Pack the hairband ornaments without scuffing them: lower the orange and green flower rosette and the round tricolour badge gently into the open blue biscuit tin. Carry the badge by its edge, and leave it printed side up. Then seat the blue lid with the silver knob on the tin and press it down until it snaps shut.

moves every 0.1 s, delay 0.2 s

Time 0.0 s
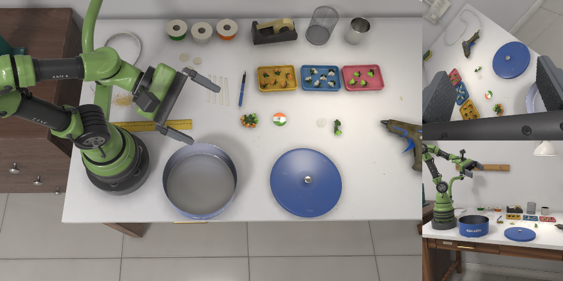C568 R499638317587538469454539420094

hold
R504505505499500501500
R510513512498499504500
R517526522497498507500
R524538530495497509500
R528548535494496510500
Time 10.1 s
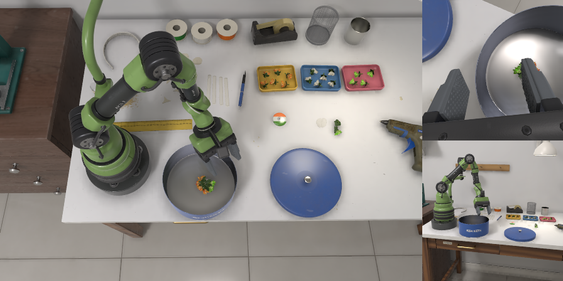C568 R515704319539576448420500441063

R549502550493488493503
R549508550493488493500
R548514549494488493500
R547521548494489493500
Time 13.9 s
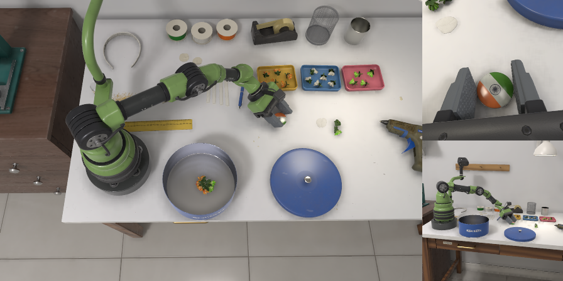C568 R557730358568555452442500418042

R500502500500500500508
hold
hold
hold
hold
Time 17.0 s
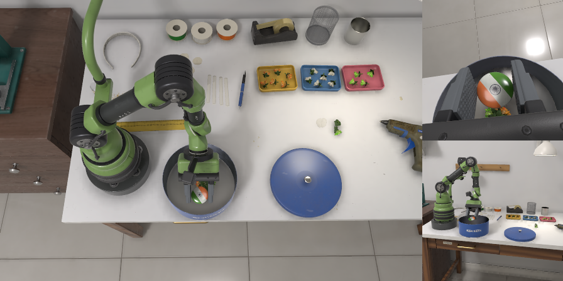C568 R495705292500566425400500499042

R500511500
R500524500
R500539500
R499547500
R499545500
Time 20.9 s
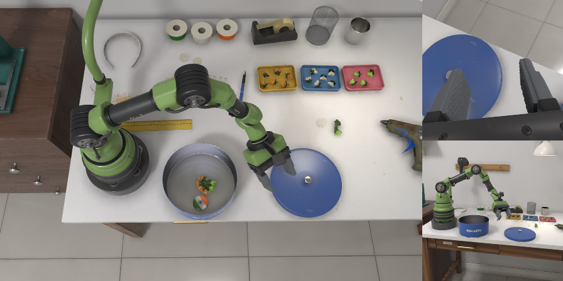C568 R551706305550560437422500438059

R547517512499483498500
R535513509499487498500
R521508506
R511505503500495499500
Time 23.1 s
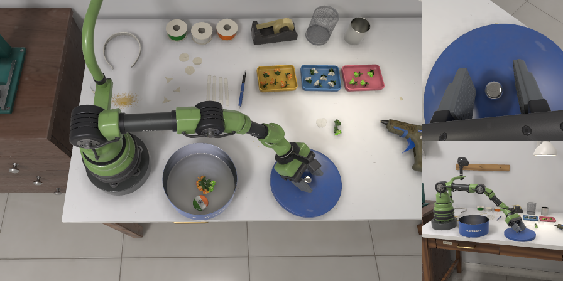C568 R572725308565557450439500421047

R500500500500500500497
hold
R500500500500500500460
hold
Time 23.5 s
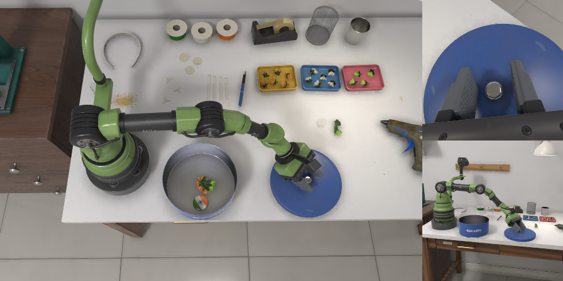C568 R572725308565557450439500421041

hold
hold
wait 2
R500488500
R500474500
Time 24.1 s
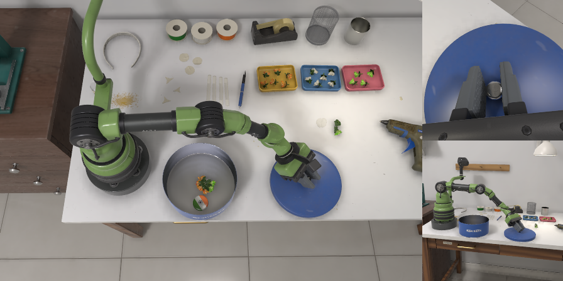C568 R572725308565557450439500421020

R496456500500501500500
R490444500500503500500
R475443499500507500500
R459448498500510500500
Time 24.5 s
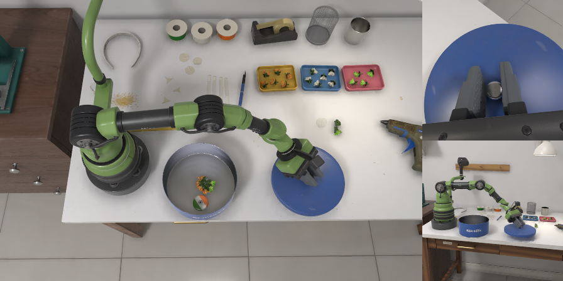C568 R571713308564558450438500421020

R444463497500514500500
R434476497499516500500
R428487496499518500500
R425492496499519500500
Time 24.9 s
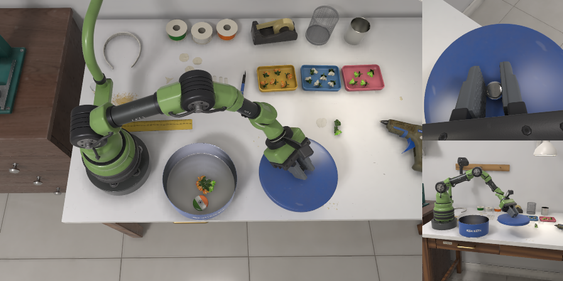C568 R555700308557558442429501430020

R424495496500519500500
R424496497500519501500
R423498497500519501500
R424500497500520501500
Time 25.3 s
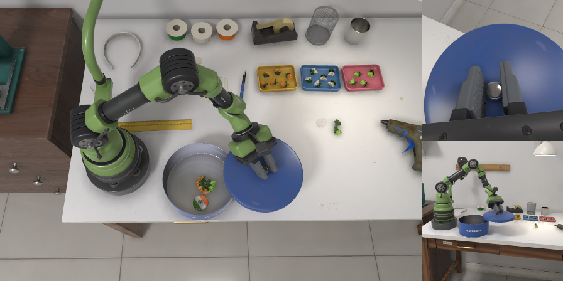C568 R531697307545557431416501446020

R426504497499519500500
R431507497499518500500
R443508497499514500500
R457508498500511501500
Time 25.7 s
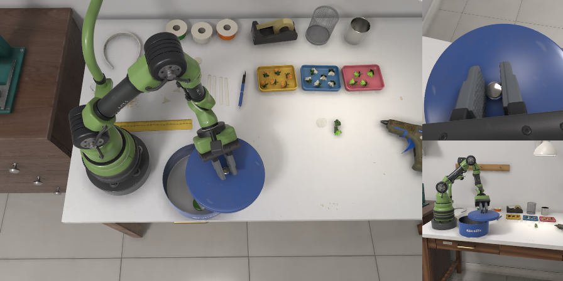C568 R507698306530557424407501464020

R474506499500507501500
hold
hold
hold
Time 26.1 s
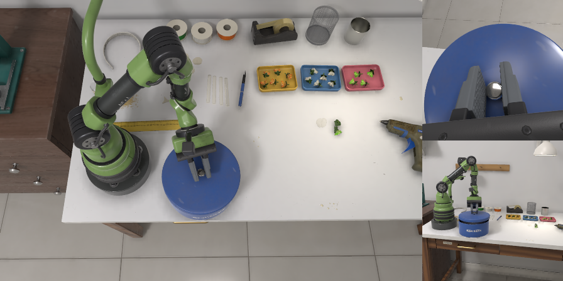C568 R495700305522557421404500474020

hold
R500504500
R501508500
R501511500
R500511500
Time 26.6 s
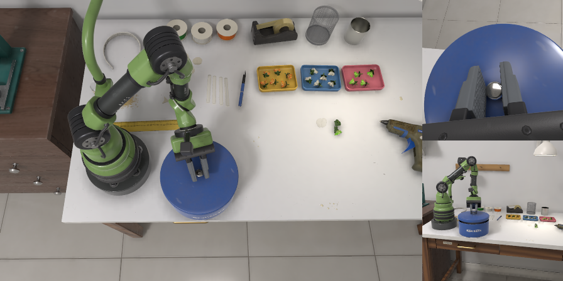C568 R495701305521557421403500474020

R500511500
R500510501
R500509501
R500507500
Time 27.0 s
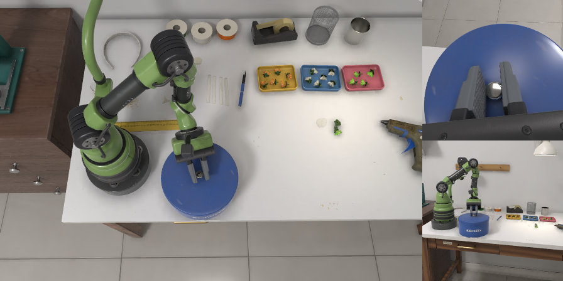C568 R495705305521557421403500474020

R500506500
R500505500
hold
hold
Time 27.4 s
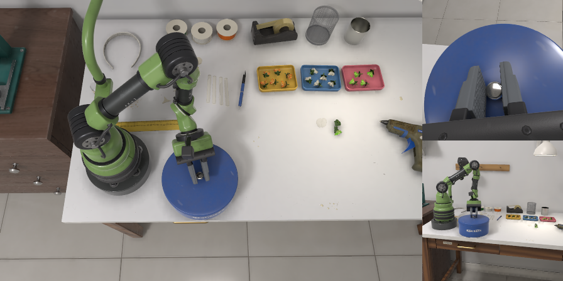C568 R495707305521557421403500474020

hold
R500502500
R500502500500500500510
R500501500500500500509
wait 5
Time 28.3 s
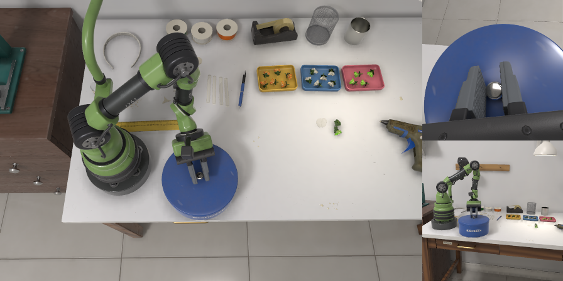C568 R495707305522557421403500474024

hold
R500499500500500500506
R500491500
R500481501500500500523
R499467504
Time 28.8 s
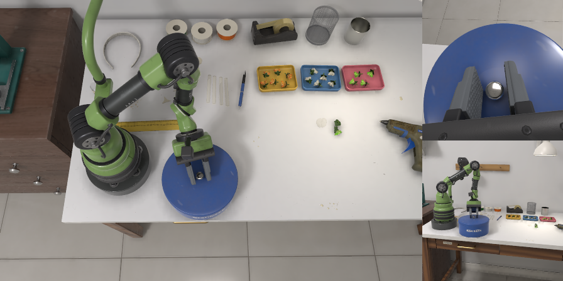C568 R495707305522557421403500474035

R498457509500500500527
R496453514
R495455517500500500515
R495464516
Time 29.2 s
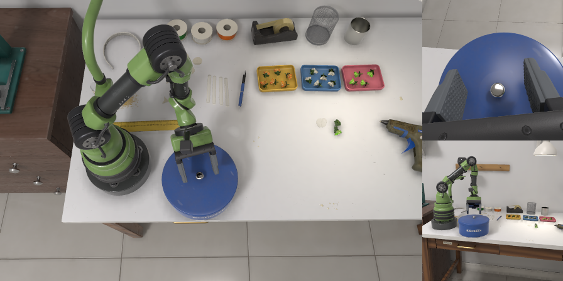C568 R495696307522557421404500474083

R496474512
R497485507
hold
R500497501
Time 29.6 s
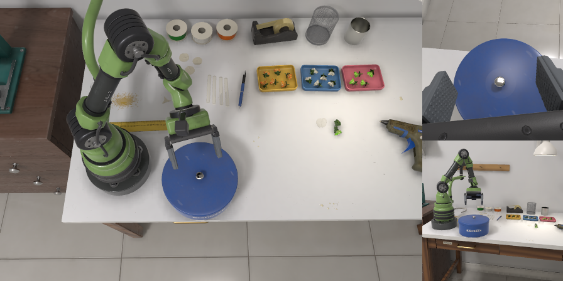C568 R494685312522558421404500474094

hold
hold
hold
hold
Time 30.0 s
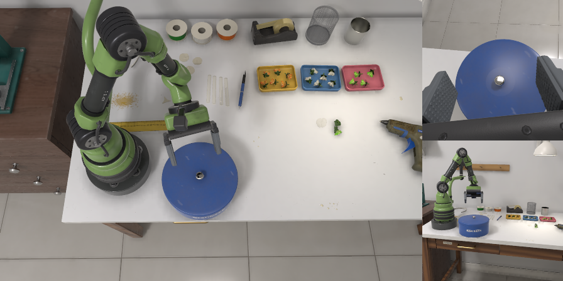C568 R494684312522557421404500474094

hold
hold
hold
hold
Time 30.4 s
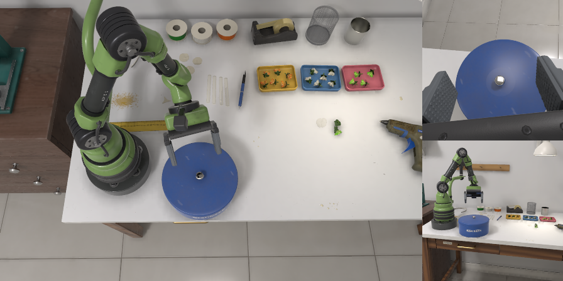C568 R494684312522557421404500474094

hold
hold
hold
hold
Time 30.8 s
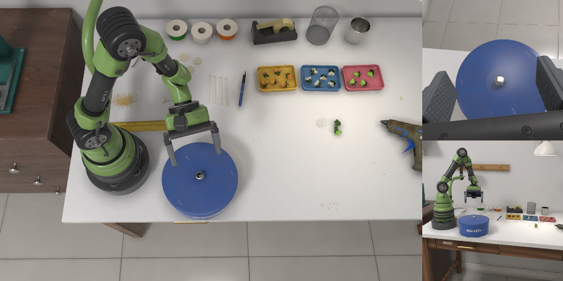C568 R494684312522557421404500474094

done
